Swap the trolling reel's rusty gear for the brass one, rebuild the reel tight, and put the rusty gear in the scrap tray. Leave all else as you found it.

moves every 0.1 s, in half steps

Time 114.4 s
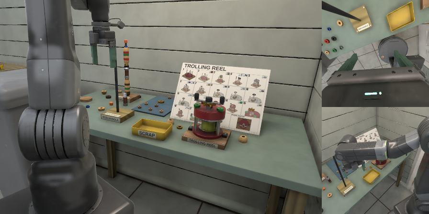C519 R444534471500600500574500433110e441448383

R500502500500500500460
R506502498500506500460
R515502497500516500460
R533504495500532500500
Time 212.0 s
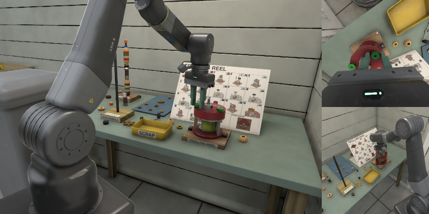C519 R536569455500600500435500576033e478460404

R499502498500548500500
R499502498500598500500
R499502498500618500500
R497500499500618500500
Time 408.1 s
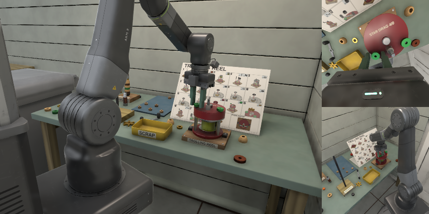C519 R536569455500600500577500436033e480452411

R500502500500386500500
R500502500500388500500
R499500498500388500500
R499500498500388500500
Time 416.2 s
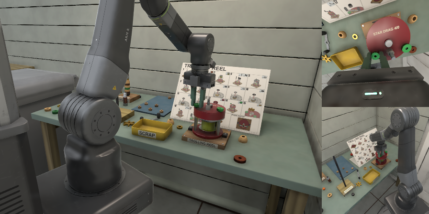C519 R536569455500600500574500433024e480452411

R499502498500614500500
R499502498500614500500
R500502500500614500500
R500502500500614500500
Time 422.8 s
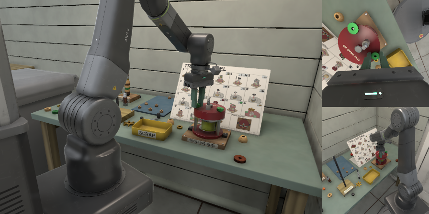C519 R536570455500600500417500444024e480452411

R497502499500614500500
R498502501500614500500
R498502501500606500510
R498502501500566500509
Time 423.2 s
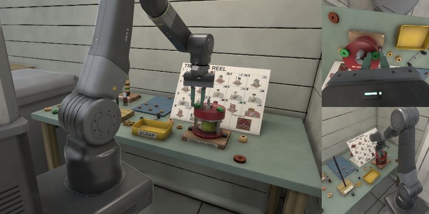C519 R536570455500600500406500534024e480452411

R500502500500524500500
hold
hold
hold
hold
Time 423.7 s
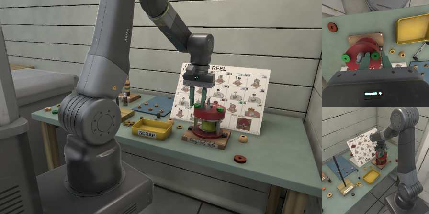C519 R536570455500600500410500544033e480452412

hold
R497502499500452500500
R497502499500404500500
R500500500500388500500
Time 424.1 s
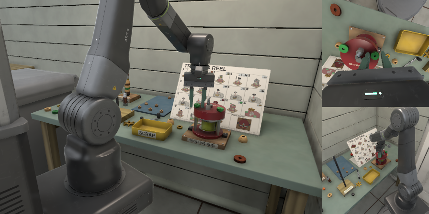C519 R536570455500600500400500500033e480452412

R500500500500388500500
R499502498500388500500
R499502498500388500500
R500502500500386500500
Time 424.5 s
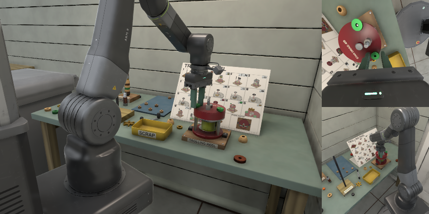C519 R536570455500600500426500433033e480452411

R500502500500386500500
R500502500500388500500
R499502498500388500500
R499502498498386501500
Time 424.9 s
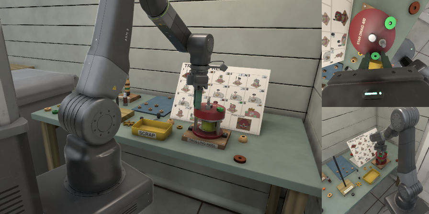C519 R536570455500600500513500401033e480452411

R500502500498386501500
R500502500500388500500
R499500498500388500500
R499500498500386500500
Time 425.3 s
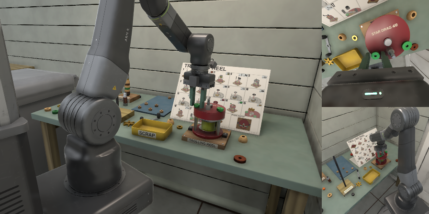C519 R536570455500600500583500444033e480452411

R500502500500386500500
R500502500500388500500
R500502500500388500500
R500502500500388500500
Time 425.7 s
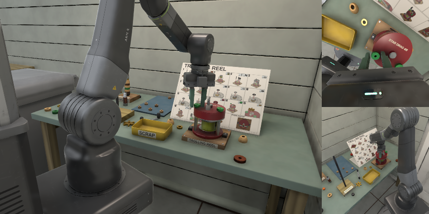C519 R536570455500600500597500526033e480452411

R500502500500386500500
R499502498500386500500
R499502498500388500500
R500502500500388500500
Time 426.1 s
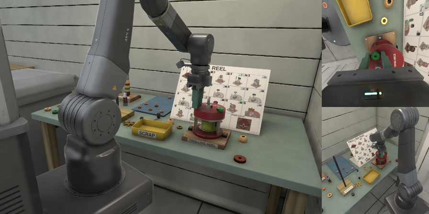C519 R536570455500600500544500590033e480452412

R500502500500394500467
R500500500500430500500
R499500498502480499500
R499502498502540499500
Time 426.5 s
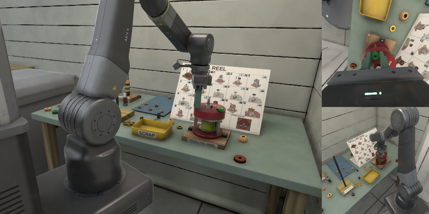C519 R536570455500600500510500599024e480452411

R500502500500588500500
R499502498500610500500
R499502498500614500500
R499502498500614500500
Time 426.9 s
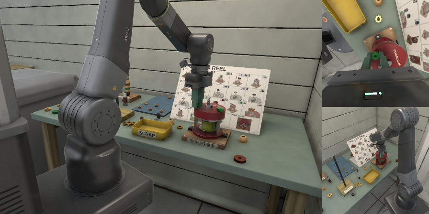C519 R536570455500600500579500561023e480452411

R499502498500614500500
R497502499500614500500
R497502499500614500500
R499502498502614499500
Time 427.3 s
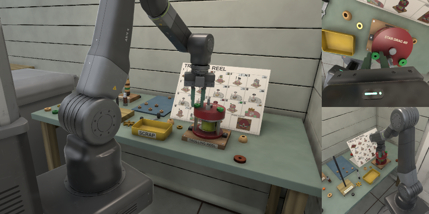C519 R536570455500600500600500491023e480452412

R499502498502614499500
R499502498500614500500
R497502499500614500500
R497502499500614500500
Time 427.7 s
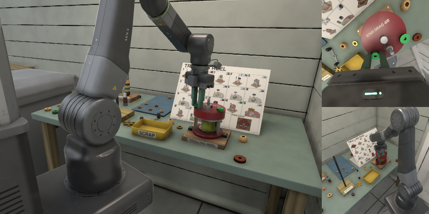C519 R536570455500600500558500419023e480452411

R497502499500614500500
R497502499500614500500
R497502499500612500500
R497502499500612500500
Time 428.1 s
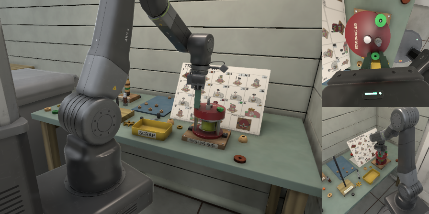C519 R536570455500600500467500405023e480452411

R497502499500614500500
R497502499500614500500
R497502499500614500500
R497502499500614500500
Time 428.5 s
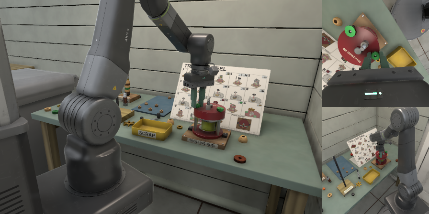C519 R536570455500600500407500463023e480452412

R497502499500614500500
R498502501500614500500
R498502501500606500510
R498502501500566500509
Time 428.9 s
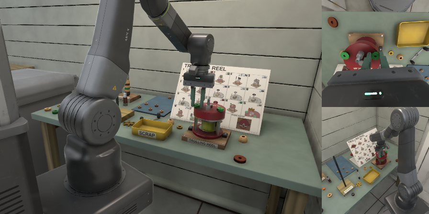C519 R536570455500600500408500540023e480452412

R498502501500524500500
hold
hold
hold
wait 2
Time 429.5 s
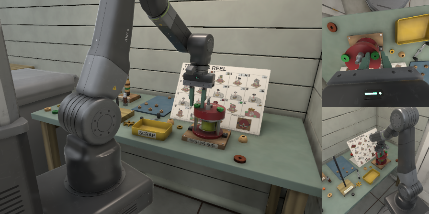C519 R536570455500600500410500544032e480452412

R499502498502452499500
R499502498500406500500
R499502498500388500500
R500502500500388500500
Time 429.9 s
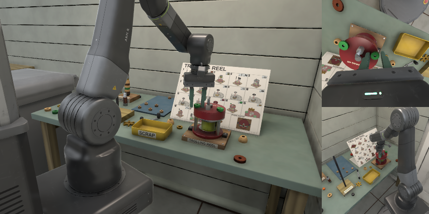C519 R536570455500600500401500489032e480452412

R500500500500388500500
R500502500500386500500
R499502498500386500500
R499502498500388500500
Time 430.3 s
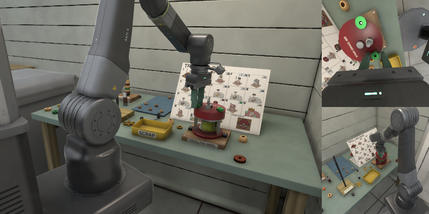C519 R536570455500600500442500418032e480452411

R500502500500388500500
R500502500500386500500
R500502500500386500500
R499500498500388500500
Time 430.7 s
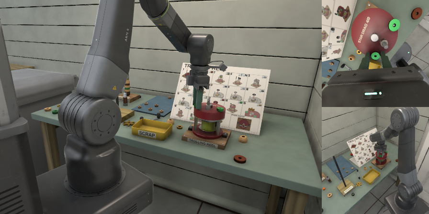C519 R536570455500600500524500403032e480452411

R499502498500388500500
R500502500500386500500
R500502500499386498500
R500502500499388498500
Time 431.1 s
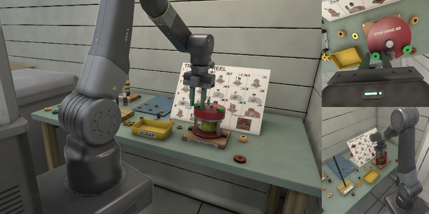C519 R536570455500600500589500454032e480452411

R499502498500388500500
R500502500500388500500
R500500500500386500500
R500500500500386500500
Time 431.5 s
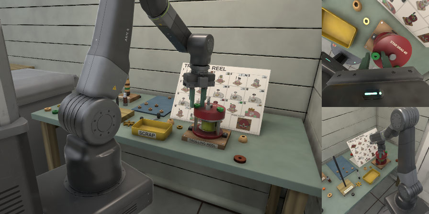C519 R536570455500600500593500536032e480452411

R499502498500388500500
R499502498499388498500
R500502500499386498500
R500502500500394500468
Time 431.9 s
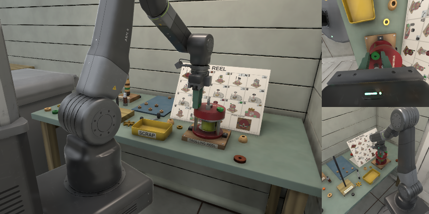C519 R536570455500600500534500594032e480452412

R499502498500432500500
R499502498500480500500
R500502500500542500500
R500502500500592500500
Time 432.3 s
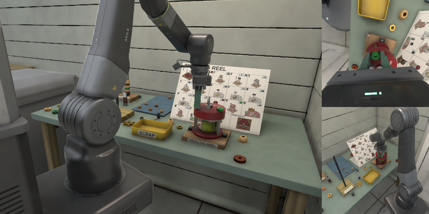C519 R536570455500600500519500598024e480452412

R500502500500614500500
R499502498500618500500
R499502498500618500500
R499502498500618500500
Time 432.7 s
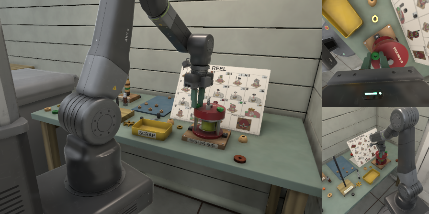C519 R536570455500600500587500550024e480452412

R499502498500618500500
R499502498500620500500
R499502498500620500500
R497502499500620500500
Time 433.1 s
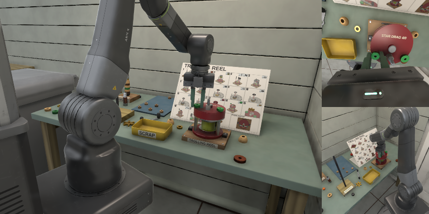C519 R536570455500600500594500465024e480452412

R498502501500622500500
R500502500500620500500
R500502500502620499500
R499502498502620499500
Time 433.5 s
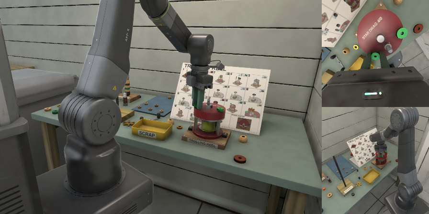C519 R536570455500600500542500409025e480452412

R497502499500620500500
R500502500500622500500
R500502500500620500500
R500502500502620499500
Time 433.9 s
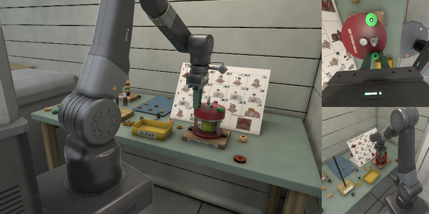C519 R536570455500600500456500410025e480452412

R499502498502620499500
R499502498500610500500
R499502498500572500500
hold
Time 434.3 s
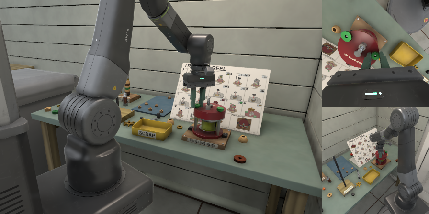C519 R536570455500600500404500473024e480452412

R499500498500506500500
hold
R499500498500508500500
R499502498500540500500
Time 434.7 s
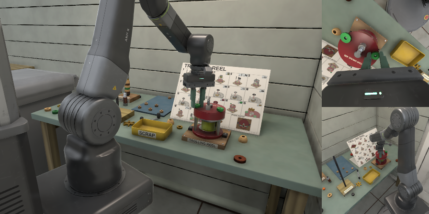C519 R536570455500600500403500476023e480452412

R499502498500576500500
R499502498500592500500
R499502498500588500500
R499502498500556500500
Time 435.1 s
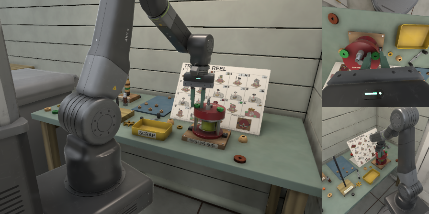C519 R536570455500600500406500534024e480452412

hold
R498502501500506500500
hold
hold
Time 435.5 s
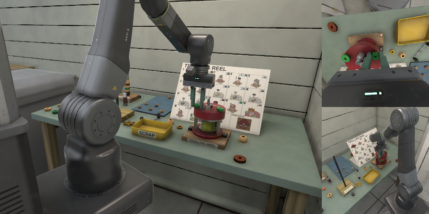C519 R536570455500600500410500543024e480452412

R500502500500502500510
R500502500500502500509
hold
hold
R500498500
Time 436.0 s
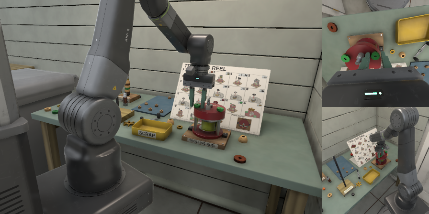C519 R536570455500600499410500544033e481452412

R499488498
R499476498
R500458500
R498446501502498499532
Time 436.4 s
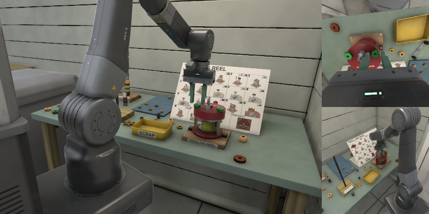C519 R536565455500600500410500544033e478451409

R497454499500494500500
R497470499500486500500
R489482505500458500500
R477486508500428500500
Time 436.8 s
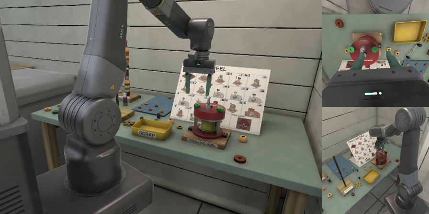C519 R535557455501600500404501529065e475449405

R462494516500404500500
R453504520498392501500
R445512522498388501500
R442518522501386502500
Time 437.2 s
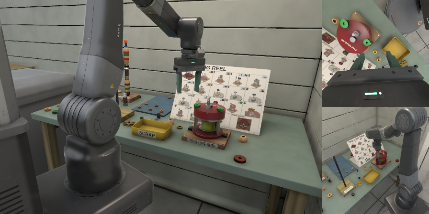C519 R526557460501600500411500454065e471448404

R441520523501386502500
R440522526500388500500
R437526525500388500500
R436528526500386500500
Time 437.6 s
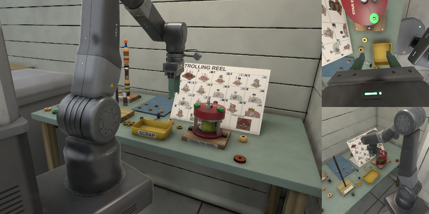C519 R512561465501600500477500403065e467448406

R436528526498386501500
R436526526498386501500
R436526524501386502500
R437526525501388502500
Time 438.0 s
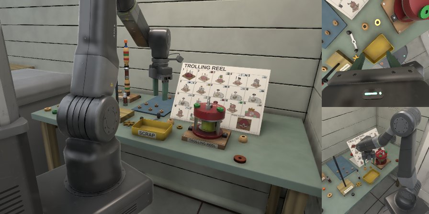C519 R498567471501600500559500419065e464449409

R436528526500388500500
R436528526500386500500
R436526526499386503500
R437526525499386503500
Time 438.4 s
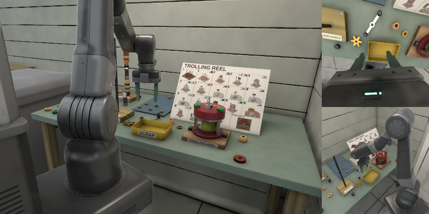C519 R486572476501600500598499481065e460450414

R436528526500388500500
R437528525500388500500
R441526523500394500500
R447522521501404502500
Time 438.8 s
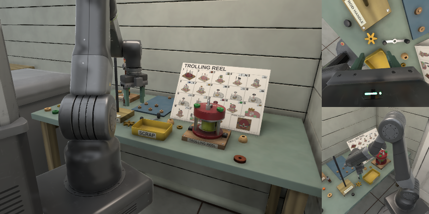C519 R471578482501600500573500568065e455452421

R460516515501430502500
R475510510501456502500
R491506504500480500500
R498504501500494500500
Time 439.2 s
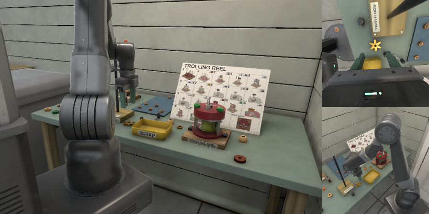C519 R464580485500600500543500590065e453454424

hold
hold
hold
hold
R501510497
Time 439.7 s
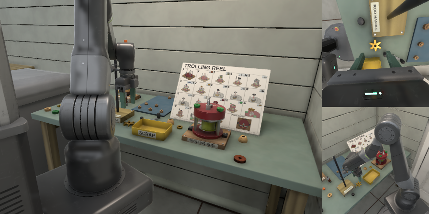C519 R464581485500600500542500591065e453454424

R499520498
R500538500
R500552500
R502564499
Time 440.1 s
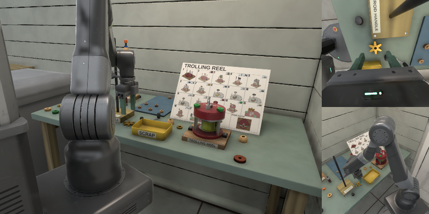C519 R464589485500600500543500590065e452456430

R499568498
R499560498
R500546500
R502532499
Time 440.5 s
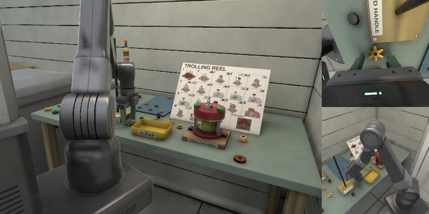C519 R464601485500600500543500590065e451462440

R502522499
hold
hold
R500500500500500500460
R499502498500500500460
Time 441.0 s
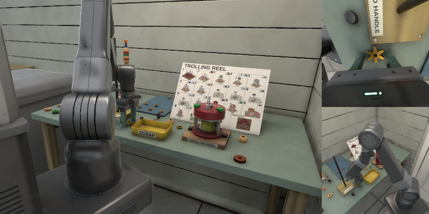C519 R464603485500600500543500590065e451464442

R499502498500500500460
hold
hold
R500502500500500500460
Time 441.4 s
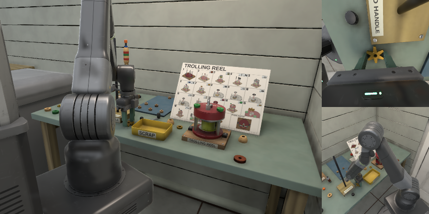C519 R464603485500600500543500590048e451464442

R500502500500500500490
R500502500500500500490
R502502499500500500490
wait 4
R500488500
